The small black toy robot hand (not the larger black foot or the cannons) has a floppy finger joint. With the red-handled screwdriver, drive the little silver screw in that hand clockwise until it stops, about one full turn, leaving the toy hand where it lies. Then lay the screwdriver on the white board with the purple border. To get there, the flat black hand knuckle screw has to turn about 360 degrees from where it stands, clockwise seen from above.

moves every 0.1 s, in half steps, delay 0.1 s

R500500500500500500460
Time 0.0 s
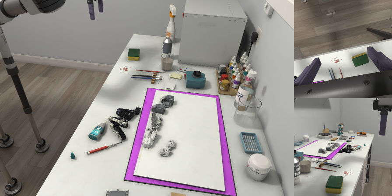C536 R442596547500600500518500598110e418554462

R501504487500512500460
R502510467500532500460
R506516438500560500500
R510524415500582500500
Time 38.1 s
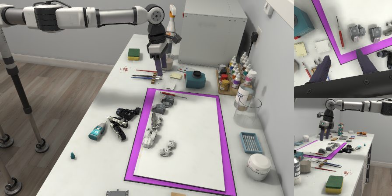C536 R521626464520598493468500405060e420570456

hold
hold
hold
hold
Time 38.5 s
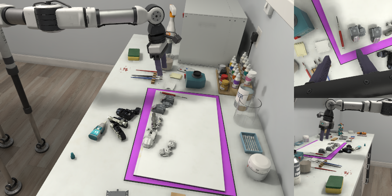C536 R521626464520598493468500405060e420570456

hold
hold
hold
hold
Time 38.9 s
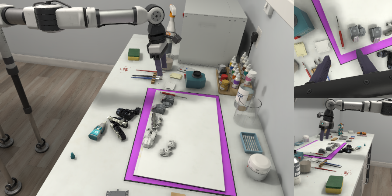C536 R521626464520598493468500405060e420570456

done
